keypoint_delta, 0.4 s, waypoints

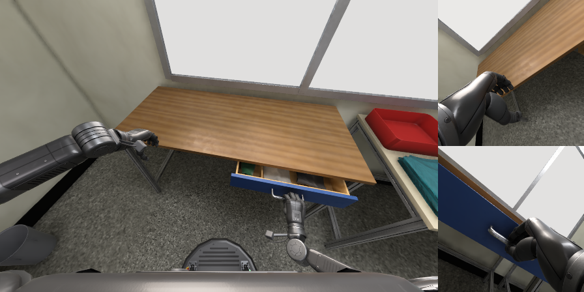R 317 688 268, 17 67 72, 14 -74 66, 0, tips 15 41 123, 21 53 125, 4 54 124, -12 58 121, -28 56 109. L -272 452 368, 2 100 8, -21 9 -97, 56, tips 15 -11 125, 21 -82 125, 4 -83 126, -13 -83 121, -27 -85 109. Base. Head 0 49. Camera 1446, 0 75 66, 100 0 0

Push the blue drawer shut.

R510499537498500501498500501t503524489i499487494m500496498r500499500l500498500 L500500500500500500500500500t500500500i500500500m500500500r500500500l500500500 B500500500
